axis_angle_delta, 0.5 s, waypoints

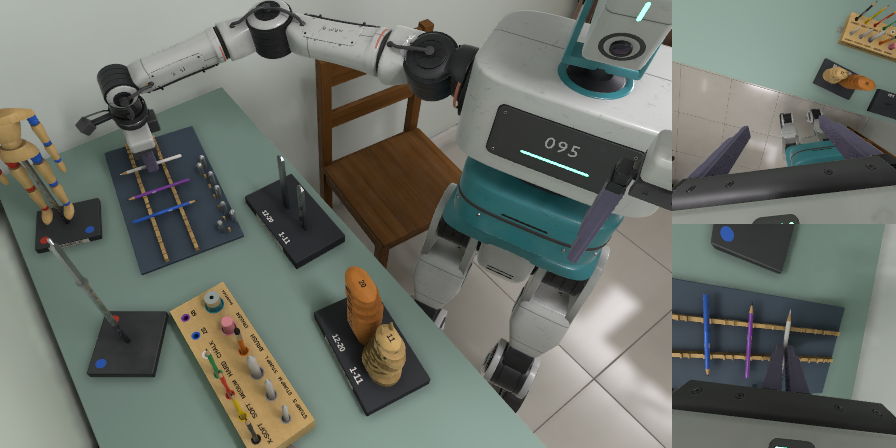R 281 -783 47, -11 -17 -98, -54 -82 21, 6. L 349 128 417, 0 0 -100, 0 -100 0, 128. Base. Camera 761 -12 884, -52 -31 -80, -51 86 0

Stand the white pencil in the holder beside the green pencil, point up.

right position: 4.3 14.8 3.9; rotation: 0.82 -0.56 0.04 6.4; gripper: 0.0
left position: 0.0 0.0 0.0
base: 0.0 0.0 0.0
